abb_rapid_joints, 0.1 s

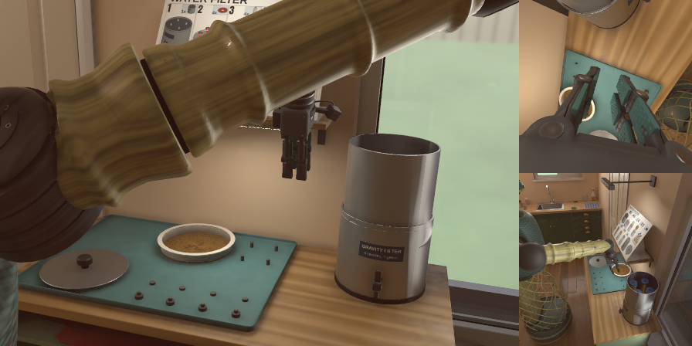R joints 129 49 44 109 -80 -57 -45, 767 -281 307, 26 5 -97, -96 -10 -26, 29. Torso joints 729. Base. Camera -293 -593 631, 89 33 -30, 36 -93 3
MoveAbsJ [129.3,48.6,44.0,108.6,-80.0,-57.5,-45.3], vmax, fine, tool0;
g_MoveTo 28.6;
Set_torso [728.5];
Set_base [0.0,0.0,0.0];

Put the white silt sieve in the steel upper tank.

MoveAbsJ [127.2,46.1,43.4,112.7,-87.9,-51.3,-35.3], vmax, fine, tool0;
Set_base [0.0,0.1,0.0];
